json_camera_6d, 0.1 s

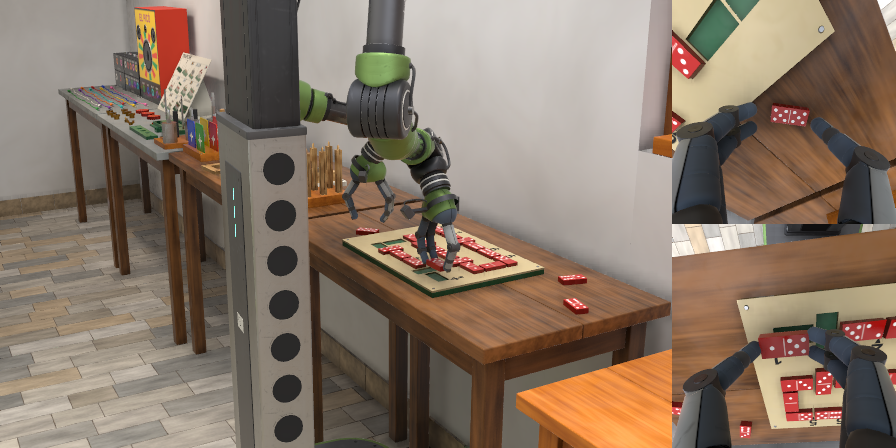R 215 75 1800, 2 96 29, -44 -25 86, 50, tips 0 -33 145, 12 33 147, -12 34 147. L 84 -24 2149, 4 96 28, -95 -5 30, 59, tips 0 39 145, 12 -38 147, -12 -38 147. Base. Camera 1452, -2 -96 -29
{"right": {"position": [0.215, 0.075, 1.800], "rotation": [-0.895, 0.148, -0.420, -0.444, -0.245, 0.862], "gripper": 0.050, "thumb": [0.000, -0.033, 0.145], "index": [0.012, 0.033, 0.147], "middle": [-0.012, 0.034, 0.147]}, "left": {"position": [0.084, -0.024, 2.149], "rotation": [-0.302, 0.279, -0.912, -0.953, -0.051, 0.300], "gripper": 0.059, "thumb": [0.000, 0.039, 0.145], "index": [0.012, -0.038, 0.147], "middle": [-0.012, -0.038, 0.147]}, "base": [0.000, 0.000, 0.000]}

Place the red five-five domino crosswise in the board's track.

{"right": {"position": [0.214, 0.083, 1.817], "rotation": [-0.892, 0.151, -0.427, -0.452, -0.249, 0.857], "gripper": 0.035, "thumb": [0.000, -0.025, 0.144], "index": [0.012, 0.026, 0.146], "middle": [-0.012, 0.027, 0.146]}, "left": {"position": [0.080, -0.014, 2.166], "rotation": [-0.347, 0.277, -0.896, -0.937, -0.081, 0.339], "gripper": 0.060, "thumb": [0.000, 0.040, 0.145], "index": [0.012, -0.038, 0.147], "middle": [-0.012, -0.038, 0.147]}, "base": [0.000, 0.000, 0.000]}
